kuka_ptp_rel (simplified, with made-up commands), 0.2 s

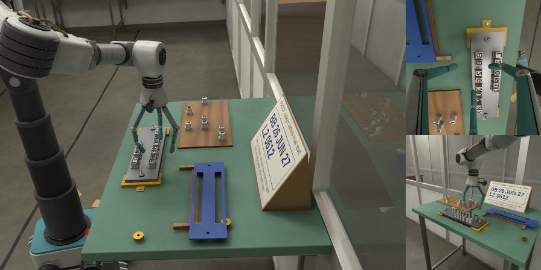R joints 69 67 -98 124 69 -73 -75, 424 -299 69, -4 1 -100, -71 70 3, 87, tips 0 -50 200, 43 25 200, -43 25 200. Torso joints 524. Base. Camera 382 -1311 680, 16 85 -50, 98 -21 -5

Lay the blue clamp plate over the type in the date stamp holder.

PTP_REL {A1 0.62, A2 1.50, A3 1.80, A4 -8.24, A5 4.53, A6 2.51, A7 -11.23}
GRIP(113.1)
SET_thumb({thumb_x 0.0, thumb_y -8.5, thumb_z 0.0})
SET_index({index_x 7.9, index_y 3.9, index_z 0.1})
SET_middle({middle_x -7.7, middle_y 3.7, middle_z 0.0})
